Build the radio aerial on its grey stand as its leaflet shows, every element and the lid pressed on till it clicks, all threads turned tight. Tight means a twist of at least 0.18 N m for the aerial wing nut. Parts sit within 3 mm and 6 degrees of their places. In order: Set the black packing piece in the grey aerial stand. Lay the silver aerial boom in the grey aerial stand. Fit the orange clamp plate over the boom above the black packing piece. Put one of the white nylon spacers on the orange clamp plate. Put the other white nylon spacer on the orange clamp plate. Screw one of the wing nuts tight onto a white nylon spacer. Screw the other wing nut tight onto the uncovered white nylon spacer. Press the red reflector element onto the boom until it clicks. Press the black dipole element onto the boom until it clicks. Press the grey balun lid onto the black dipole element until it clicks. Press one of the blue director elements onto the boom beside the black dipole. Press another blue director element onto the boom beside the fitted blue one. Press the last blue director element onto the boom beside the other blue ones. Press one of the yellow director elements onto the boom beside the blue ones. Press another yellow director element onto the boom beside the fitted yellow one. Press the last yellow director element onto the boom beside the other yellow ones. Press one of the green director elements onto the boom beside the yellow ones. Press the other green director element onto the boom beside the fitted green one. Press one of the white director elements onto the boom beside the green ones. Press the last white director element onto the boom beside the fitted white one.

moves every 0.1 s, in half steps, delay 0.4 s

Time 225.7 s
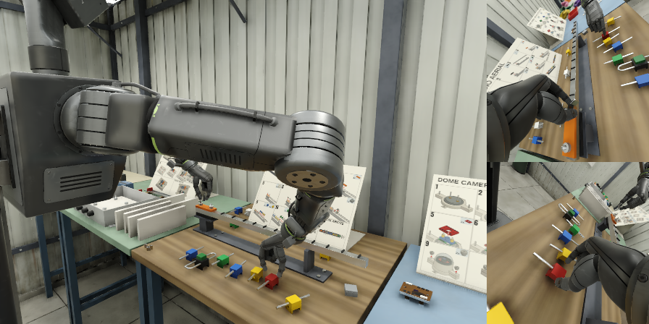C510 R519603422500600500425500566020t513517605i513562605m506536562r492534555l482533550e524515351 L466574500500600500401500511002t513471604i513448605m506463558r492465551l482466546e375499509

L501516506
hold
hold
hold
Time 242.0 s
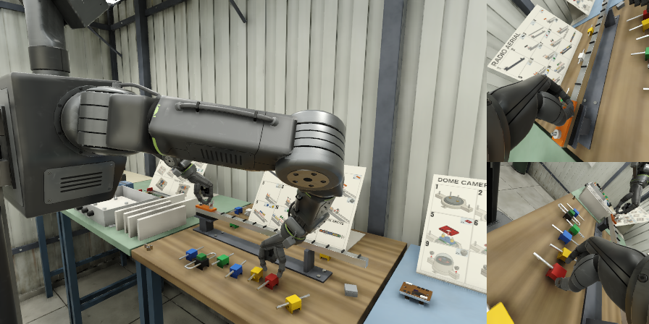C510 R519603422500600500425500566020t513517605i513562605m506536562r492534555l482533550e524515351 L465581501500600500401500485004t513473602i514448603m506464560r492466554l482467549e375504509

L451516470500562500500i500501500e472508500
L448524467500568500500e466532502
L448526467500570500500e466542502
L448526467498572500500e466548500
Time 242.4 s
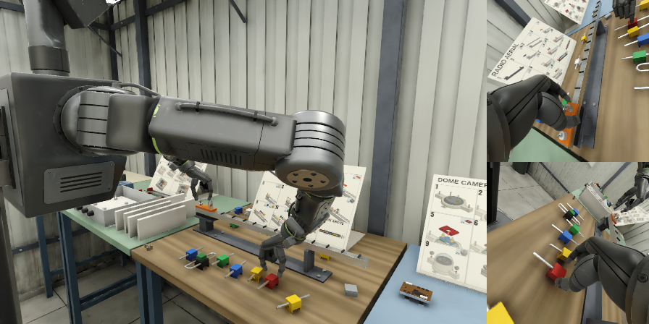C510 R519603422500600500425500566020t513517605i513562605m506536562r492534555l482533550e524515351 L461577499500600500400500503020t512483604i512437605m506464562r492466555l482467550e372499509

L448528467498572500500
L448528465498572500500
L446528465500572500500
L446528465500572500500
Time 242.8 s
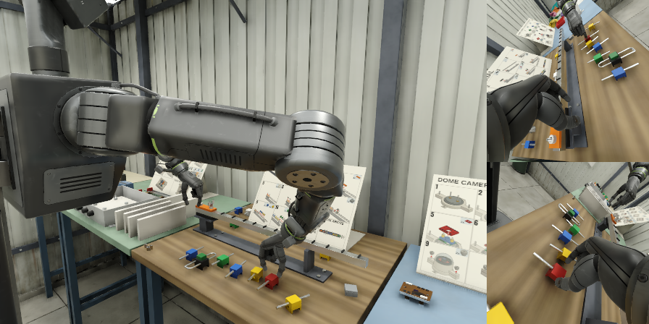C510 R519603422500600500425500566020t513517605i513562605m506536562r492534555l482533550e524515351 L453582493500600501410500543020t512483604i513438606m506464562r492466555l482467550e366505509

L448526467500572500500e504522499
L448528467500572500500e510516499
L448526467500570500500
L448528467500570500500
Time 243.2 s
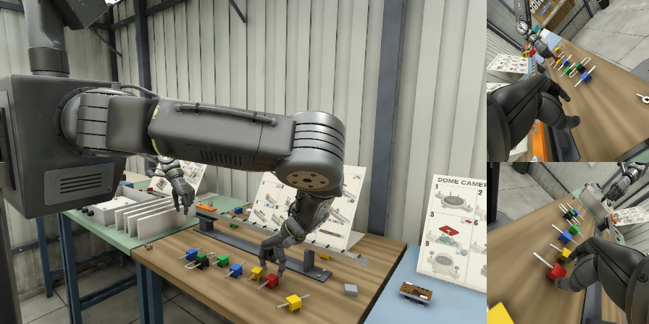C510 R519603422500600500425500566020t513517605i513562605m506536562r492534555l482533550e524515351 L444587488500600500436500576019t512483604i513438606m506464562r492466555l482467550e363512509

L448528467500570500500
L448528467500572500500
L448526467500570502500e530506500
L450526468502568502500e534498500
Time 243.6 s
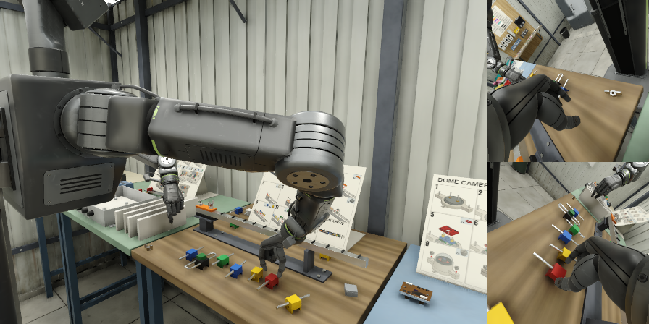C510 R519603422500600500425500566020t513517605i513562605m506536562r492534555l482533550e524515351 L435592482501600500473500596019t512483604i513438606m506464562r492466555l482467550e364515508

L453526470502562502500e534498500
L461532475500554500500e531510498
L468536482500542500500
L481536490500524500500
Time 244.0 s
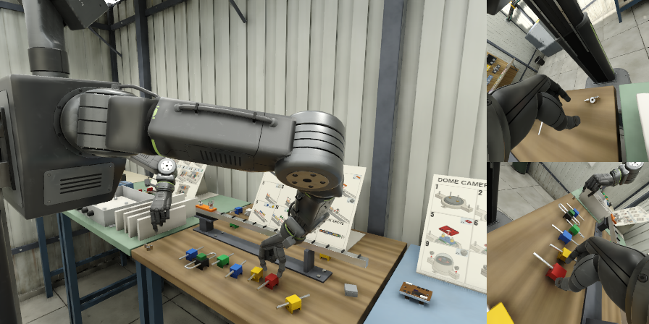C510 R519603422500600500425500566020t513517605i513562605m506536562r492534555l482533550e524515351 L426596477501600500515500599019t512483604i513438606m506464562r492466555l482467550e368517508

L491532495
L496520498
L498510500
hold
